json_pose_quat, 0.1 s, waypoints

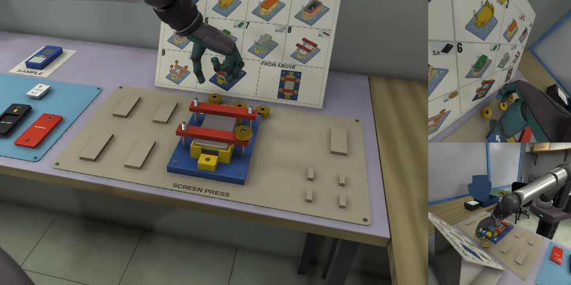R 682 210 70, 0 -1 -100, 82 -58 0, 45, tips 15 17 124, 24 77 125, 6 77 125, -10 40 66, -22 39 59. Camera 105 -317 503, 58 53 -62, 68 -73 2
{"arm": {"position": [0.682, 0.210, 0.070], "rotation": [0.002, 0.888, 0.459, -0.002], "gripper": 0.045, "thumb": [0.015, 0.017, 0.124], "index": [0.024, 0.077, 0.125], "middle": [0.006, 0.077, 0.125], "ring": [-0.010, 0.040, 0.066], "little": [-0.022, 0.039, 0.059]}}

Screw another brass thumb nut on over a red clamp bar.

{"arm": {"position": [0.682, 0.211, 0.050], "rotation": [0.002, 0.889, 0.459, 0.000], "thumb": [0.015, 0.016, 0.124], "little": [-0.021, 0.039, 0.060]}}
